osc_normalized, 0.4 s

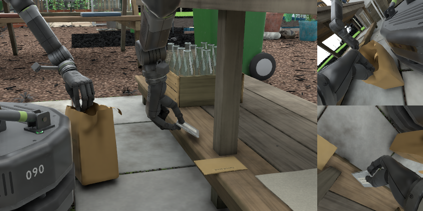R 396 -392 214, 54 -51 -67, -49 46 -74, 2, tips 15 37 124, 24 54 125, 6 53 124, -10 40 61, -21 40 55. L 379 -28 206, -12 -32 -94, 33 88 -34, 0, tips 13 -40 124, 21 -46 124, 4 -47 125, -12 -47 122, -27 -49 109. Camera -448 -853 550, 81 51 -28, 53 -85 -1

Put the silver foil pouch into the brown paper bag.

[-0.017, 0.395, 0.489, 0.169, 0.203, 0.127, 1.00, 0.000, 0.000, 0.000, 0.000, 0.000, 0.000, 0.000, 0.000, 0.000, 0.001, 0.005, -0.025, -0.003, 0.009, -0.017, 0.000, 0.000, 0.000, 0.000, 0.000, 0.000, 1.00, 0.000, 0.000, 0.000, 0.000, 0.000, 0.000, 0.000, 0.000, 0.000, 0.000, 0.000, 0.000, 0.000, 0.000, 0.000]
